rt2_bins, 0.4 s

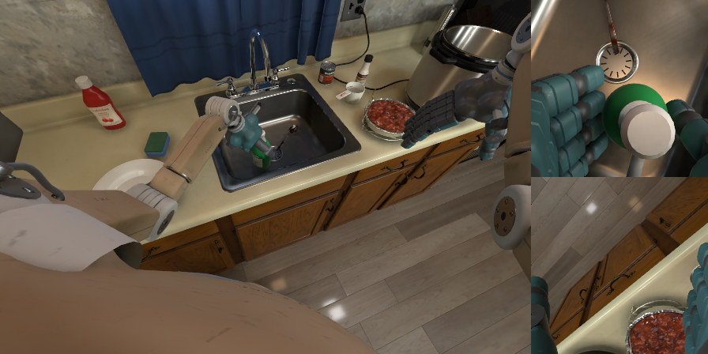R 662 -241 1108, 0 0 -100, 0 100 0, 156, tips 0 -96 181, 43 93 184, 14 93 184, -14 93 184, -43 93 184. L 616 300 895, 44 -18 -88, -36 -93 1, 64, tips 0 64 180, 43 -26 183, 14 -26 183, -14 -26 184, -43 -26 183. Camera 88 30 1554, 51 23 -83, 41 -91 0

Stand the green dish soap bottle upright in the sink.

0 128 128 128 128 128 128 0 128 128 128 128 128 128 128 128 128 128 128 128 128 128 128 128 127 116 128 128 128 175 128 128 128 128 128 128 128 128 128 128 128 128 128 128 128
